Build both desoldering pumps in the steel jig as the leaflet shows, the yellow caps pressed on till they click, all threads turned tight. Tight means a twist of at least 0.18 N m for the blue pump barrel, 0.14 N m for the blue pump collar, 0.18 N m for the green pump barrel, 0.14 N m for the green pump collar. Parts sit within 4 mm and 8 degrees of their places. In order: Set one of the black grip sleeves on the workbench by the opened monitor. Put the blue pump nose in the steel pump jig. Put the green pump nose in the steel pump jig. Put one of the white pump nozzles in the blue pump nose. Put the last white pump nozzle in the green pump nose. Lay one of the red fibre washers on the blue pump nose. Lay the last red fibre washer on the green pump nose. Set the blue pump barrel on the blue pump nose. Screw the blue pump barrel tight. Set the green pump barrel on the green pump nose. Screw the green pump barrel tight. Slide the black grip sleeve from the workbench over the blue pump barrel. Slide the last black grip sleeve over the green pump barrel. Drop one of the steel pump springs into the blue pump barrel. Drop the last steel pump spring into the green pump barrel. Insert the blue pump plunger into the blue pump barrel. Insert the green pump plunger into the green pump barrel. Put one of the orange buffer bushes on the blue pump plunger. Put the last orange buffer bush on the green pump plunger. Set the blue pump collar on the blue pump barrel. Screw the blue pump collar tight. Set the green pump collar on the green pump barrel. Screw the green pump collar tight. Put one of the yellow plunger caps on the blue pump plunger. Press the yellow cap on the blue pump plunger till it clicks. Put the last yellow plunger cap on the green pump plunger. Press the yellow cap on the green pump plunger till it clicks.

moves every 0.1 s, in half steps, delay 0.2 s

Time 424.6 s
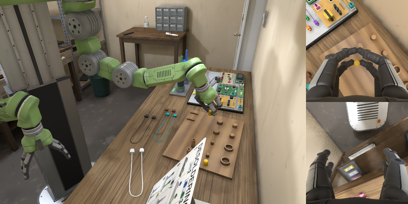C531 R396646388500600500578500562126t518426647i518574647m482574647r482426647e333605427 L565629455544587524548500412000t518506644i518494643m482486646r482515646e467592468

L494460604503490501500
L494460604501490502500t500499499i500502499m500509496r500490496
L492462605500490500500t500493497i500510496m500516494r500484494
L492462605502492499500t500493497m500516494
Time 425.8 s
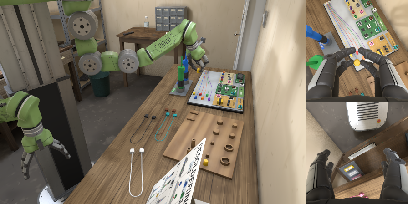C531 R396646388500600500578500562126t518426647i518574647m482574647r482426647e333605427 L562605523538587532565500424001t518509644i518491644m482486646r482515646e470583491

L493462602502490499500t500502501i500497501m500506498r500494498
L491462603500490500500t500504502i500494503m500503499r500497499
L493460602500492500500
L492460601502492499500t500499499i500502499m500509496r500490496
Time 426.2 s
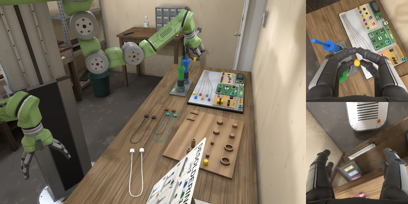C531 R396646388500600500578500562126t518426647i518574647m482574647r482426647e333605427 L561597545535587535570500428000t518508644i518493643m482486646r482515646e474576501

L492464592502492499500t500493497i500510495m500516494r500484494
L493472570502492499500t500493497m500516494
L495478549m500515494
L498488524502498499500t500503501i500497501m500506498r500494498
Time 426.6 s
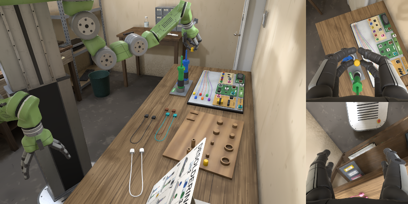C531 R396646389500600500578500562126t518426647i518574647m482574647r482426647e333605427 L559590567533587537574500433000t518507644i518494643m482486646r482515646e478568511

Lt500505502i500494502m500503499r500497499
hold
L496496497t500498499i500502499m500509496r500490496
Lt500492497i500510496m500516494r500484494
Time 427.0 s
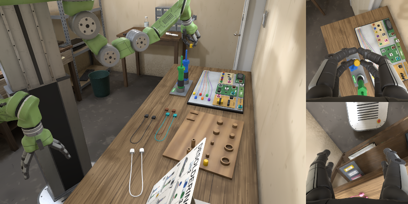C531 R396646388500600500578500562126t518426647i518574647m482574647r482426647e333605427 L559588571533587538575500434005t518510645i518490644m482485646r482516646e479567513

Lm500516494
Lm500515494r500485494
L495498498t500502500i500498501m500507497r500493497
L481500495t500505502i500494503m500503499r500497499
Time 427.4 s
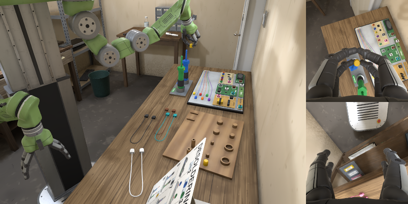C531 R396646388500600500578500562126t518426647i518574647m482574647r482426647e333605427 L559588571533587538575500434000t518506644i518494643m482486646r482515646e478567513

L470500491i500495502
L466500489t500499500i500501500m500508497r500492497
L470502491t500493497i500509496m500514494r500485494
L481508495i500510495m500516493r500484493
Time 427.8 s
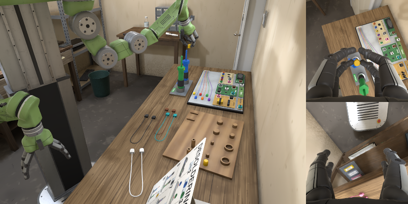C531 R396646388500600500578500562126t518426647i518574647m482574647r482426647e333605427 L554588570533586538575500434004t518510645i518490645m482485646r482516646e475570511

L490510499m500515494r500485494
Lt500501500i500499500m500508497r500492497
Lt500504501i500494502m500503499r500497499
hold
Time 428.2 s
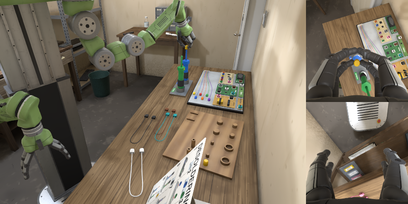C531 R396646388500600500578500562126t518426647i518574647m482574647r482426647e333605427 L552590569533587538575500434000t518507644i518494643m482486646r482515646e473572511

Lt500499500i500500501m500508497r500492497
Lt500494498i500508497m500514495r500486495
Lt500493497i500511496m500516494r500484494
L498498497i500508496
